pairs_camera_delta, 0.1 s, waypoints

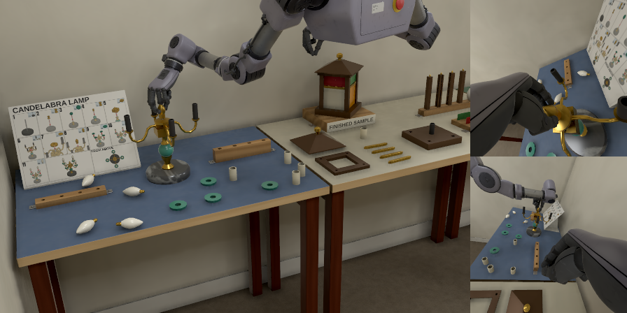R 291 -388 1995, 0 100 8, -100 -1 2, 0, tips 15 41 124, 21 51 125, 5 49 125, -12 41 60, -27 39 55. L -256 -167 1860, 5 92 40, 68 -32 66, 21, tips 16 -29 124, 22 -65 125, 5 -65 124, -11 -40 64, -27 -38 57. Base. Camera 831, -5 -92 -40

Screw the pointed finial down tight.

R: position x=+0 y=+1 z=+0 rotation rx=+0.3 ry=+0.4 rz=+0.0 thumb thumb_x=+0 thumb_y=+4 thumb_z=-2 index index_x=+0 index_y=-2 index_z=-1 middle middle_x=+0 middle_y=+0 middle_z=-1 ring ring_x=+0 ring_y=+0 ring_z=+0 little little_x=+0 little_y=+0 little_z=+0 | L: position x=-1 y=-1 z=-1 rotation rx=+0.2 ry=+4.3 rz=+1.9 grip=-14 thumb thumb_x=+1 thumb_y=-15 thumb_z=-5 index index_x=-1 index_y=+7 index_z=-2 middle middle_x=+0 middle_y=+6 middle_z=-2 ring ring_x=+0 ring_y=+0 ring_z=-2 little little_x=+0 little_y=+0 little_z=+0 | base forward=+0 left=+0 turn_left=+0.0
